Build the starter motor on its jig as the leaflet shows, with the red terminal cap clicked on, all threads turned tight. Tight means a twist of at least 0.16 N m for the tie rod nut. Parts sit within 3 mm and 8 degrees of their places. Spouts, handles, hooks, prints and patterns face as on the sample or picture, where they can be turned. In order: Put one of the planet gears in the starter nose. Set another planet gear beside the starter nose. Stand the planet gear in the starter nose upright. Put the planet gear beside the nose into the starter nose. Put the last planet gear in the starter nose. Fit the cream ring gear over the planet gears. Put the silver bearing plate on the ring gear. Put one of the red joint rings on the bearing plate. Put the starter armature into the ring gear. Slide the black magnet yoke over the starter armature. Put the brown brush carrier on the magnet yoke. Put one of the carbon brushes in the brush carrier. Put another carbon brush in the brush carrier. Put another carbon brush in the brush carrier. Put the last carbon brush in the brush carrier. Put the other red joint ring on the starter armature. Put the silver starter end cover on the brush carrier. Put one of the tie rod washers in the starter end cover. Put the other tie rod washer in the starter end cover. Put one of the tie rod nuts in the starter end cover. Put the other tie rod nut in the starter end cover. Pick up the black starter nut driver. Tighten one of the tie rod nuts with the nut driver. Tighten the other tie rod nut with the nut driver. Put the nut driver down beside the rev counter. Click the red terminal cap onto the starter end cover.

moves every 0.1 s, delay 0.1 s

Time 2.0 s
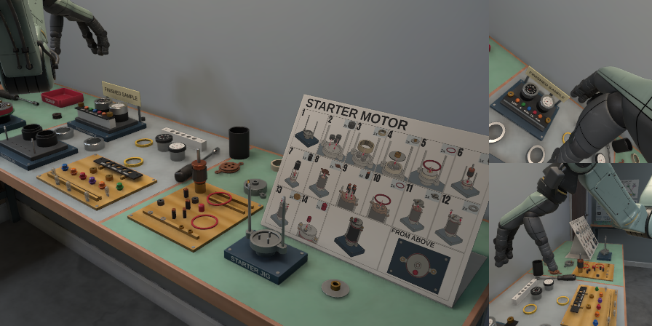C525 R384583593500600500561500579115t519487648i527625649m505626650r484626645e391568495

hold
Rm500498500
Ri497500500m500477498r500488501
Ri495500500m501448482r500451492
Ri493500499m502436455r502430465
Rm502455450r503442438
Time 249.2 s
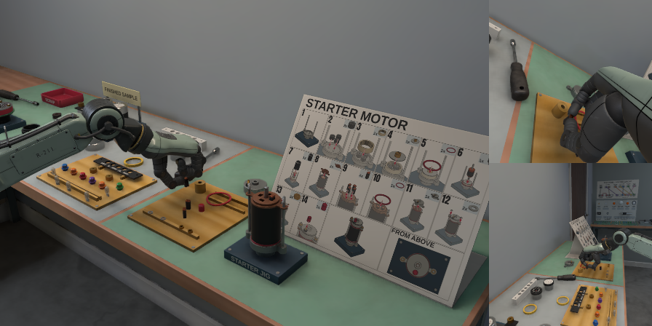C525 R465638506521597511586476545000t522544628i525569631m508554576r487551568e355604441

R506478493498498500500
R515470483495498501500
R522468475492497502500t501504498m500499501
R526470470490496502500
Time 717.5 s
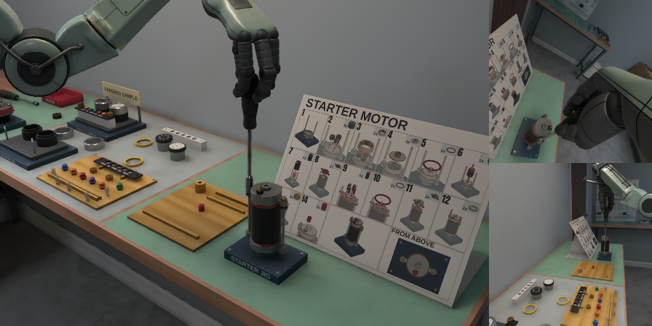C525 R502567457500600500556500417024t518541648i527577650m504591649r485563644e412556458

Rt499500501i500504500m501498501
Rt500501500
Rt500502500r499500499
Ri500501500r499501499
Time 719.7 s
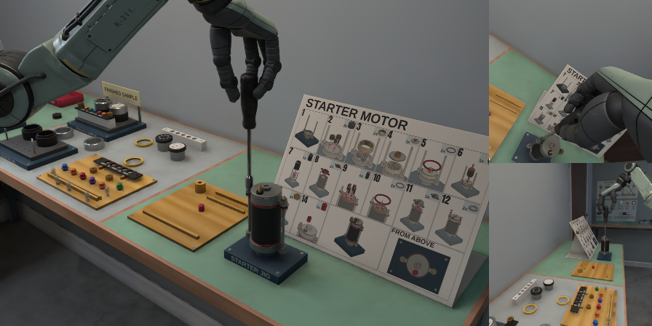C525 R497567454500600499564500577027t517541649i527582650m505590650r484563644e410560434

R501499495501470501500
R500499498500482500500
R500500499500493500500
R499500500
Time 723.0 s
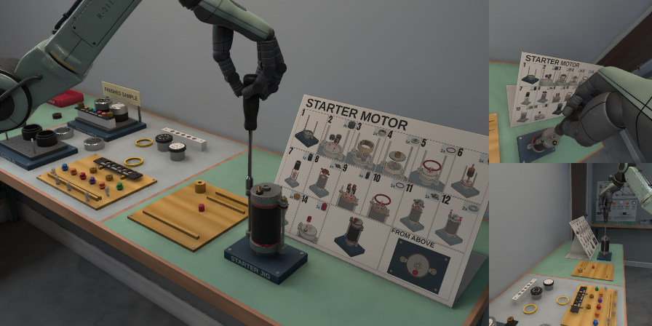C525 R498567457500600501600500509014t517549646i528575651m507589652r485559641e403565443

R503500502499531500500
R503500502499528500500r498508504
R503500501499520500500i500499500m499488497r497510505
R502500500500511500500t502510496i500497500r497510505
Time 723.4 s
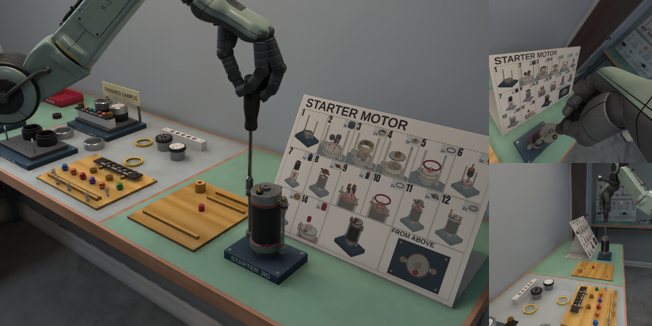C525 R499567458500600501595500470013t519552646i528576651m507591652r485557640e404564449

Rt500506498r498510505
Rr499511504
Rt500505498r500511504
R501501500500502501500
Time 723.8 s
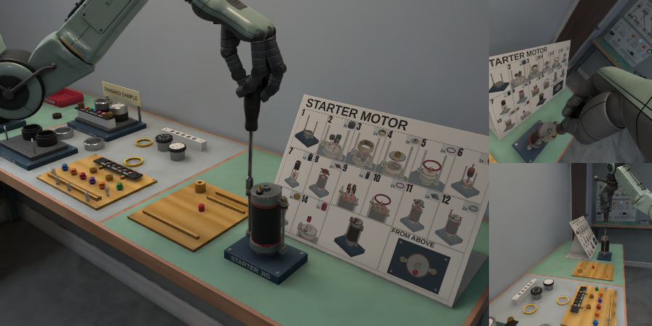C525 R500567458501600501592500461009t520554645i528573651m507592653r483560642e404563450

R501501500500508501500
R502501500500515500500
R504501500500524500500i500499500r500502502
R505501500500530500500i500498500r501501502
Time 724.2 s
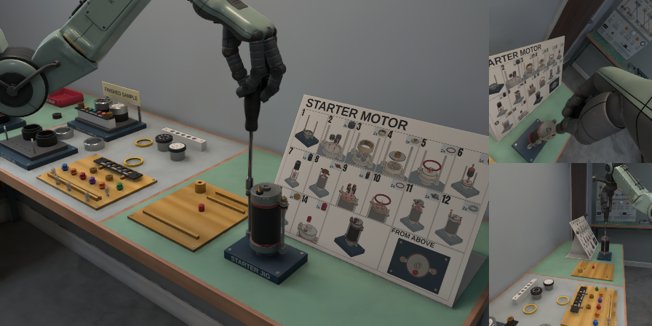C525 R500567458500600501585500447010t519554645i528573651m508593653r484563642e407561453

R504502500499527501500i500497500r501500501
R503502500499520501500m497488497r501499500
R502502499500512500500t501507497i500501500m497494498
Rt501509497i500504501r501497499
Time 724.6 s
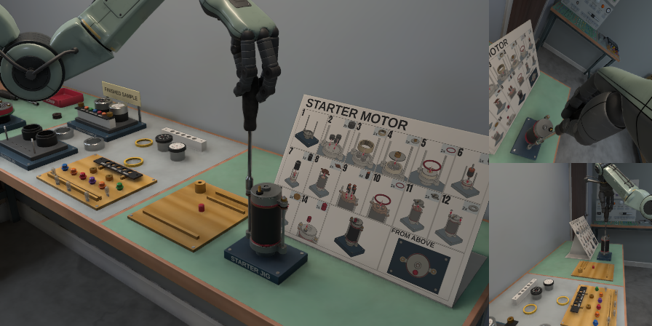C525 R502566458500600500564500423009t519552646i528568650m508591653r483564644e411557457

hold
hold
Rt497487503i500505500m497498498r501500500
Rt497482504m496498498r501501501
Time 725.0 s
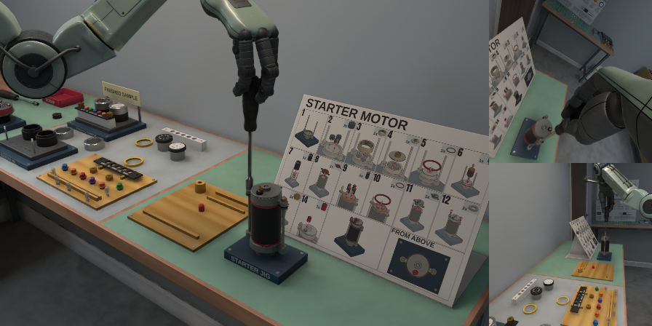C525 R502566457501600500560499420009t519553645i528569650m507593653r484563643e411557458

R500502500t498480504i499505500r501502501
Rt498484502i499505500r501503501
Rt499495500i498505500m499497499
Rt500502499i499505499m498497498r500501501
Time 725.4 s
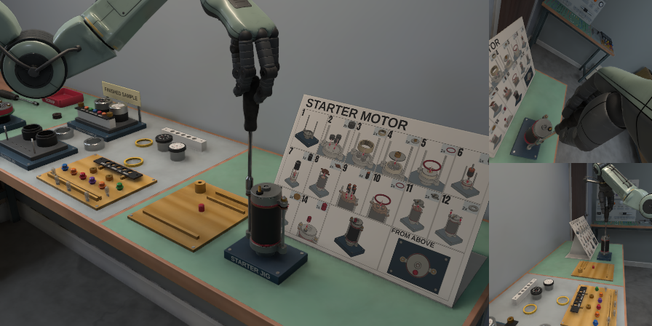C525 R502566457501600500560499420031t516533650i528572649m504595651r484564643e411556458

Ri499506500m498496498
Ri500508501
Ri501511502m499498499r500502501
Rt500501500i503511502m499498499r500503501
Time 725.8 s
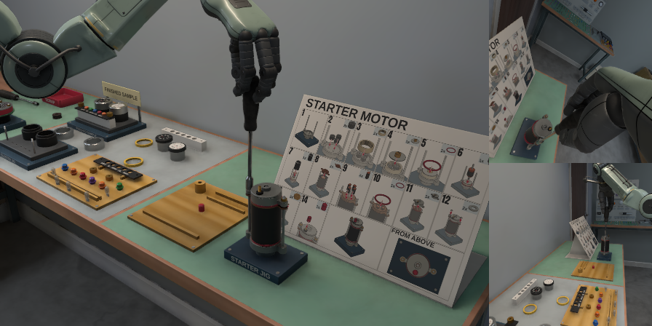C525 R502567457501600500560500420033t516535649i527579649m502594650r485563643e411556458

Ri502504501m498499499
Rt501503500i500497500
Rt501504500
R499500500500494500500t501504500i498497499
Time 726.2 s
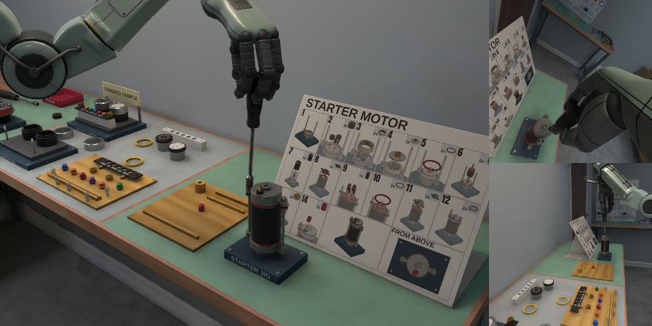C525 R502567458500600500560500420034t516536649i529585651m500592649r485565644e411557458

R498500500500484500500t501504500i499498499
R496500500500472500500t502506499i498497499
R494500500500462500500t502507498i498495499
R493500499501456500500t502507498i499495499
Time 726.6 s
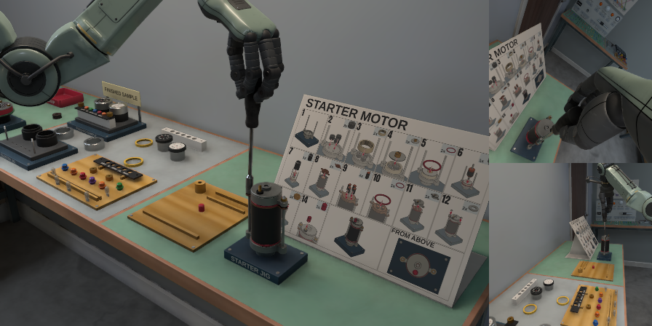C525 R501567458500600500577500437029t518540649i527583650m500592649r485565644e408560454

R494500498501454500500i500494499
R495500497501455500500i502494500
R496499496501456500500t500502499i503496500
R496499496501456500500
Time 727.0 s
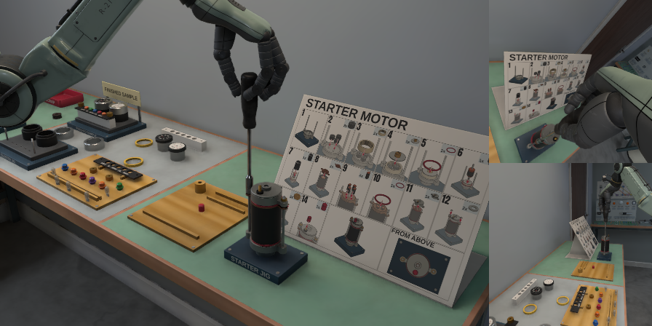C525 R499567457500600500600500499024t519543648i527580650m500592649r485565644e403565445

R496500495501456500500t498491502i499506500
R497500494501455500500t498494502i497507500r500501500
R499500494501454500500t499496501i497507500
R500499494501456501500t500501500i499502500
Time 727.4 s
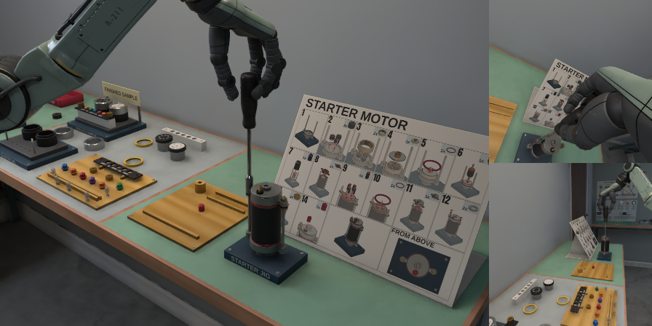C525 R497567455500600499579500562030t518539649i527583650m500592649r485565644e408562435

R500499495501464501500i501498500
R501499496501473500500
R500499498500485500500t500501500
Ri500499500
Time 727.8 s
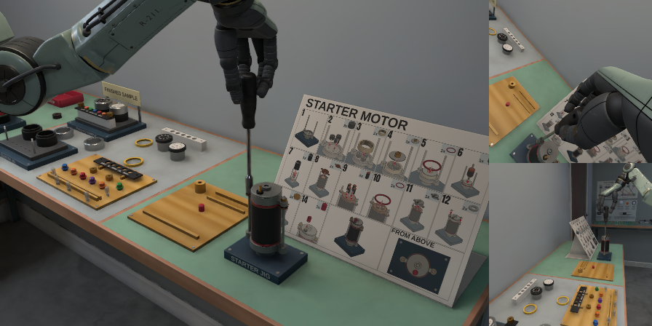C525 R497567453500600500534500594029t518540649i527583650m500592649r485566644e418553430

hold
R500500500
hold
hold
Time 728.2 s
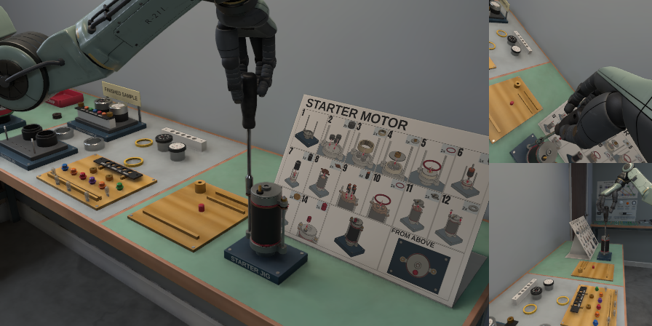C525 R497567453500600500531500595028t518540649i527583650m500592649r485566644e419552430

hold
R500501500
hold
hold
hold
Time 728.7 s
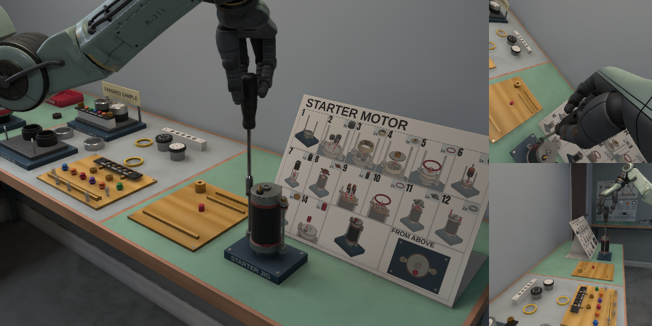C525 R497567453500600500531500595028t518540649i527582650m500592649r485566644e419552430

Rt502513498i500495501m504495502
hold
Ri500494500m504495501
Rt502514495i500492499m504493500
Rt502517494i500491498
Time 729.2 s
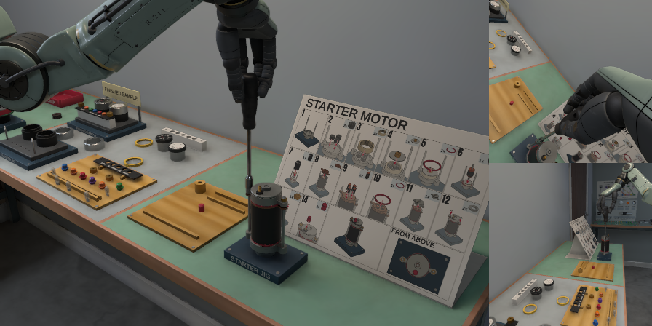C525 R497567453500600500531500595019t520547649i527580651m504590651r485566644e419552430

Rt502518494m503492500
Rt501520493m502491499
Rt500520493
Rt499519493
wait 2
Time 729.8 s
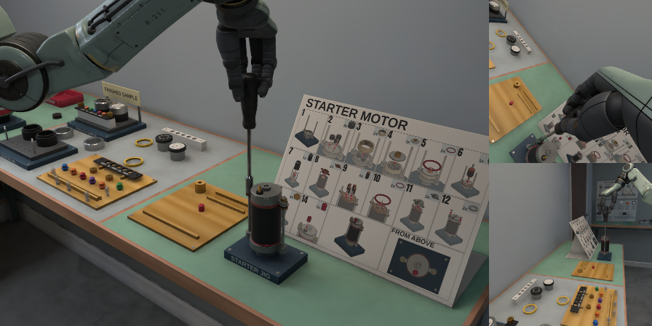C525 R497567453500600500531500595015t521551648i528579651m506590652r485566644e418553430

R500500501500510501500
R499500502500521501500
R499501504499532500500
R499500506499539500500
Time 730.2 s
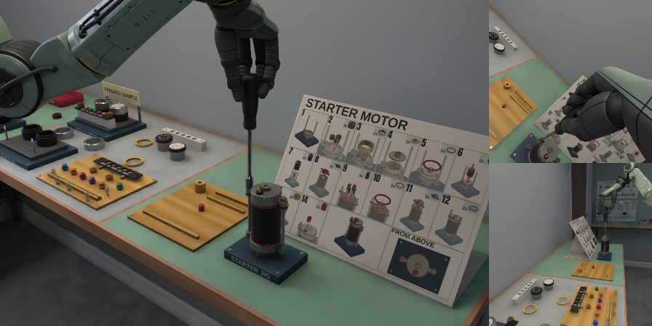C525 R497567454500600500557500582014t520551648i528578651m507591652r484567645e413558432

R499500505500535500500t498504497
R501500504500526500500t499502497i499497499
R502500502500514500500t501502497i499500500
Rt503508496i500504501m499492498r501496499
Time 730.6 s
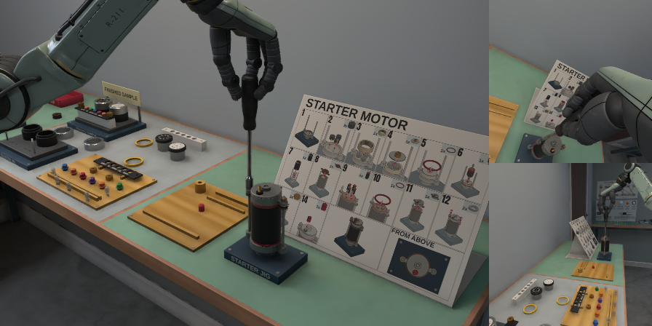C525 R497567455500600501584500554016t515545648i527573650m508588652r484569645e407562436

Rt505515494
Ri500501500m500494499
hold
hold
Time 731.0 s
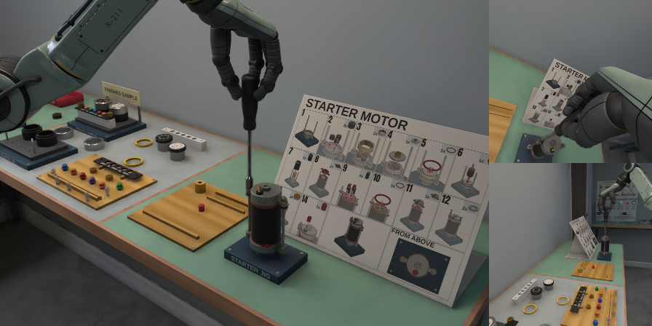C525 R497567455500600501584500554016t518547647i527576650m509588652r484568645e406563436

R499499500
R499499500
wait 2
R500499501499508500500
R501499502499517500500
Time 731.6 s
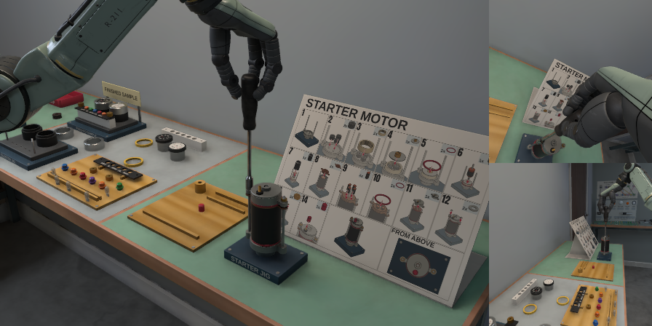C525 R497567455500600501584500554015t519548647i527576650m509588653r484568645e406563436

R501499504500525500500
R502499504500530500500
R502499503500527500500
R502499502500520500500r501495498
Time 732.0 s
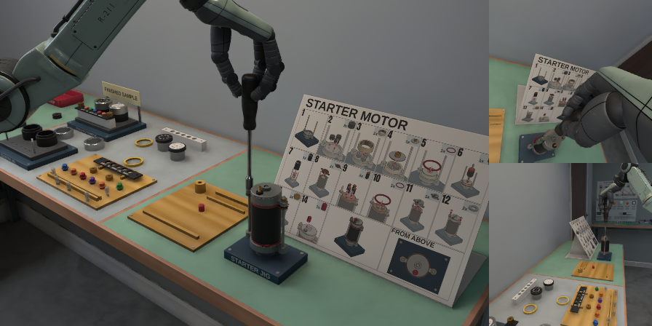C525 R498567457500600501598500522014t518549646i527574650m509588653r484571646e403565441

R501499500499511500500r501497499
Ri500502501r501498499
R500499500t505512496m499492498r501498500
Ri500503501
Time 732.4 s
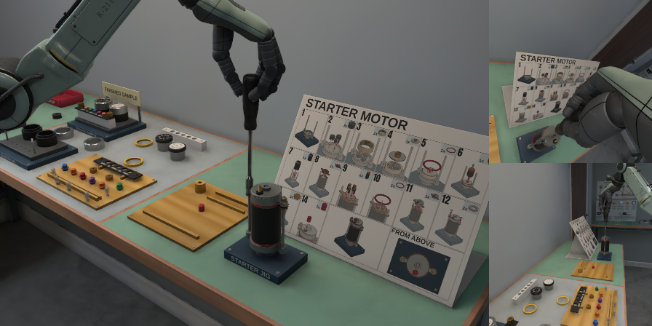C525 R498567457500600500600500504013t516549646i527574650m509589653r484572646e403565444

R500499500500502500500i500503500r500498499
R501500501500507500500
R502500501500514500500
R503500501500523500500
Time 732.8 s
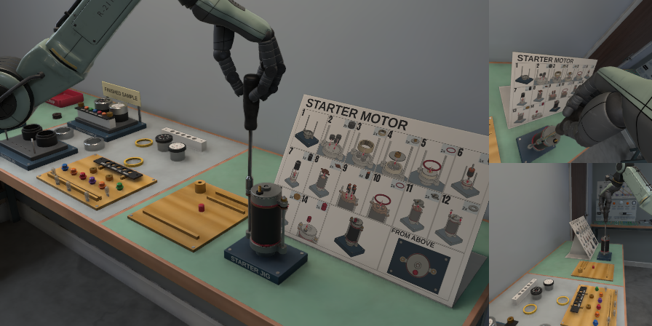C525 R499567457500600501600500497013t516550646i528574650m510589653r484573647e403565444

R503500502499529500500
R503500501499526500500t502510496i500499500m499493498r501497499
R503500501499518500500t500509497i500499500r501496499
R501500500500510500500m499495499r501496499
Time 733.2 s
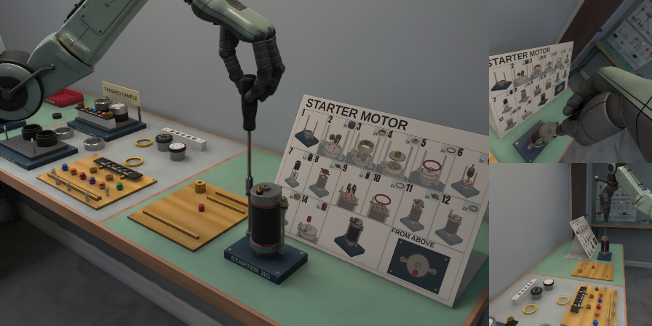C525 R500567458500600501592500461011t520551646i527576650m510587652r483576647e404563450

Rt498506498r501497499
Rt498505498m500496500
Rt498504498m501495499r501498500
R500500500
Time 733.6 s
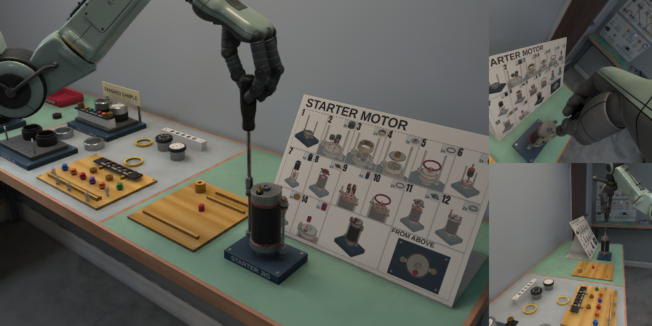C525 R500567458500600501590500456010t520552646i527575650m510585653r483577647e405563451

hold
hold
R500501500
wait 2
Rt497481504i500505500m500502500r500491498
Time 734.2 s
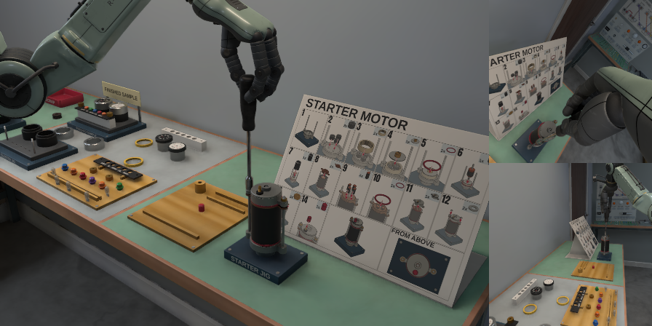C525 R500567458500600500590500456010t520551646i527575650m511585652r484577648e405563451

Rt497478504m501504500r500489496
Rt497476504i500506500
R501500499t497478501m500501500r500495498
Rt499493500m498499500
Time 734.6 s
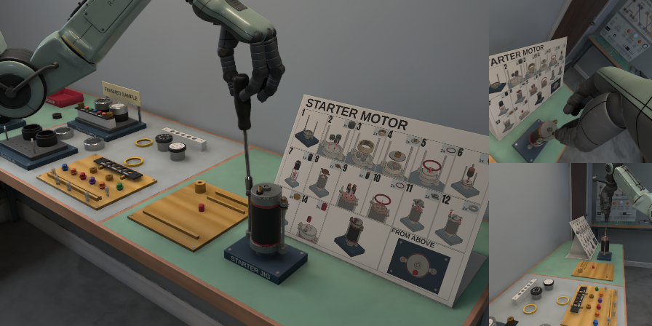C525 R500567458500600500590500456035t518531650i528581650m512588652r484567644e405563451

Rt501509499m496500499
Rt502517499m497501498
Rt501515499m497502498
Rt501509499m497501499
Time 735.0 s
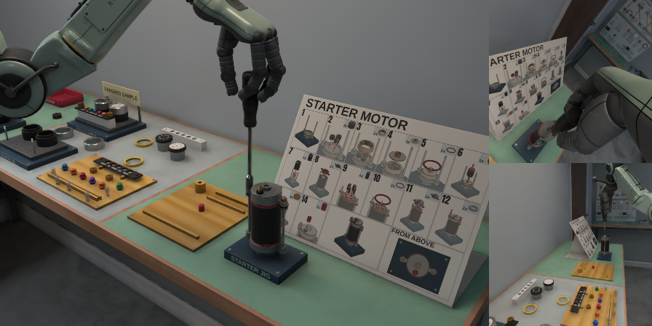C525 R500567458500600501590500456035t518531650i528582650m508588651r483565644e405563451

hold
Rt501504499
Rt501505499i499498500
Rt500499499i499497499r501493496
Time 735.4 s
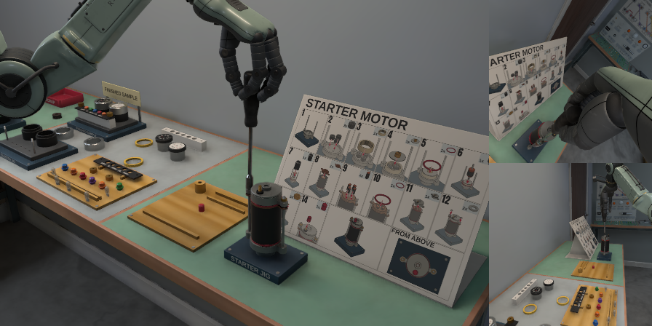C525 R500567458500600501590500456028t518539649i528583650m506589650r483565644e405563451

Rt500495500i499496499r501494496
Rt499492500i500495499
Rt499492500i500496499r501499499
Rt500497501i501499500
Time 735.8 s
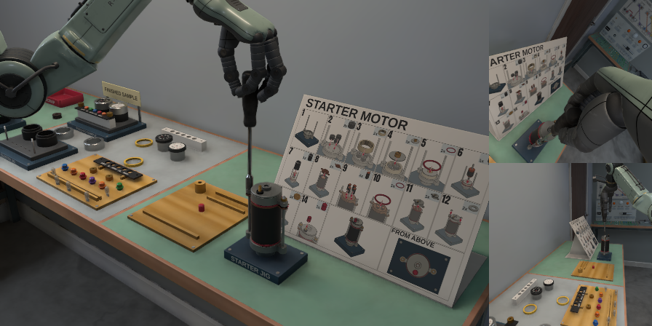C525 R500567458500600501590500456031t518535649i527580650m505589650r484559640e405563451

Rt500502500i500502500
Rt501505500i500503501
Ri500503501m500501500
hold
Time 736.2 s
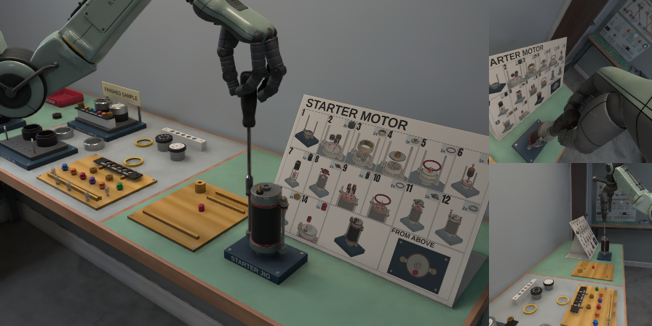C525 R500567458500600501590500456033t518533649i527580650m505589650r485558640e405563451

hold
Rt500501500
R499500500500496501500
R498500500499486501500
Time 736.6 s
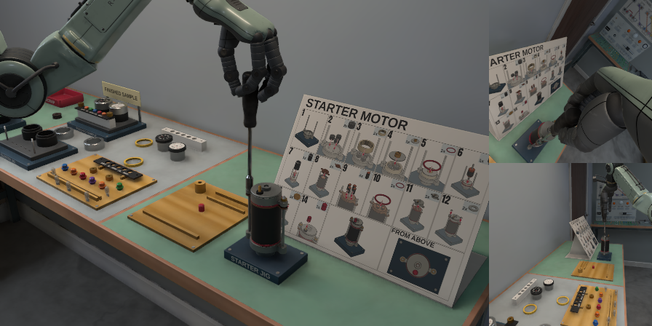C525 R500567458500600501590500457032t518536649i527582650m505590650r485558640e405563451

R497500500499474501500
R496500500500464502500
R496500499500458502500
R497499498500455501500
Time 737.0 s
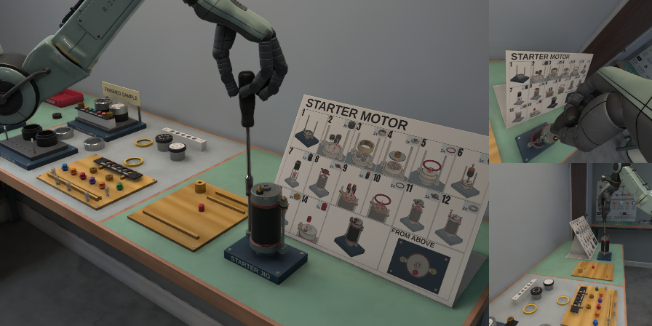C525 R498567458498600498600503508031t518536649i527582650m505590650r485558640e404564444

R498499497500455501500
R498500497500455501500
R498500496501456501500
R499499496501462502500t500501499i500499499
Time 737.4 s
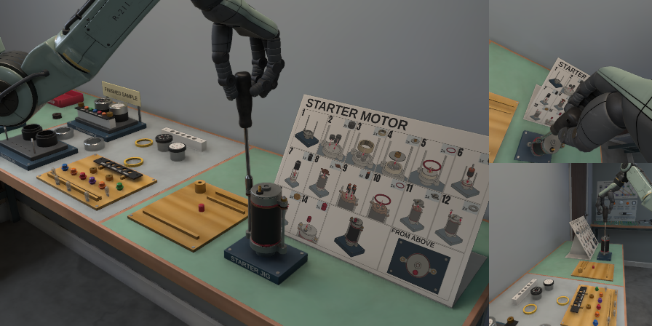C525 R498567457498600496578504563032t518536649i527583650m505590650r485558640e409561438

R500499496501471502500t501501499
R500499497501483501500
R500499499501494500500
Rt499500500
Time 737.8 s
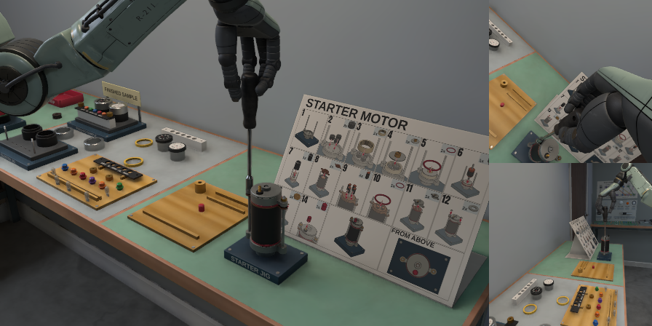C525 R498567455498600496550504587030t519537648i527582649m505590650r485558640e416555433

Rt499499501
hold
hold
hold
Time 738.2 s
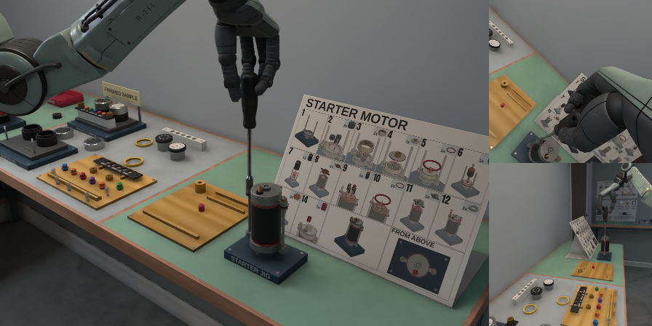C525 R498567455498600496550504586031t518536649i527582649m505590650r485558640e416555433

hold
hold
hold
hold
hold
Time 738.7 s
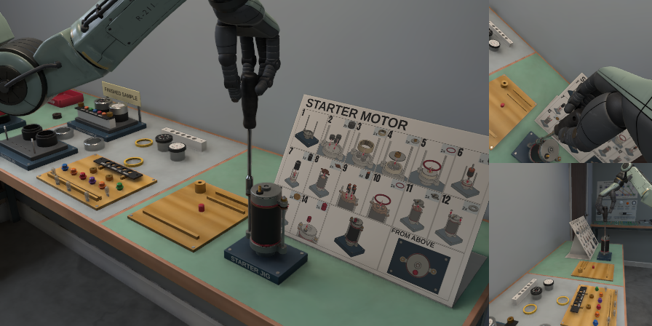C525 R497567455498600496550504586031t518536649i527582649m505590650r485558640e416555433

hold
hold
hold
hold
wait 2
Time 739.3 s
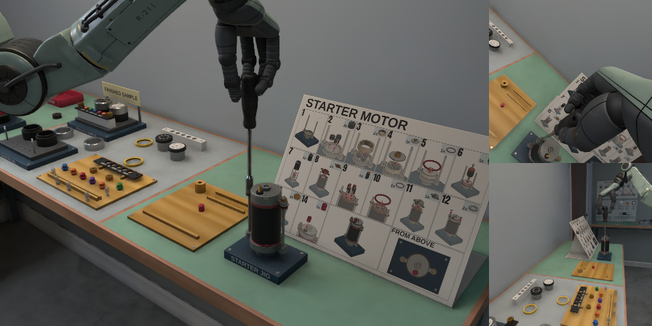C525 R497567455498600496550504586031t518536649i527582649m505590650r485558640e416555433

hold
hold
hold
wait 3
Rt501511500i500495501m500492500
